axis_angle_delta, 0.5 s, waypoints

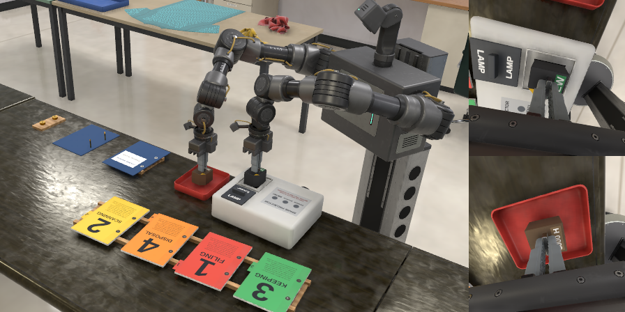R 597 -241 76, 0 0 -100, -90 -44 0, 7. L 502 -44 157, 0 0 -100, -90 -43 0, 7. Base. Camera 1388 1220 1085, -46 -73 -50, -86 51 5

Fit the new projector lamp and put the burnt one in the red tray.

right position: -0.1 0.1 -1.1; rotation: -0.24 -0.96 0.13 0.1; gripper: 0.0
left position: -0.1 0.0 -0.9; rotation: -0.90 -0.42 -0.12 0.1; gripper: 0.0
base: 0.0 0.0 0.0
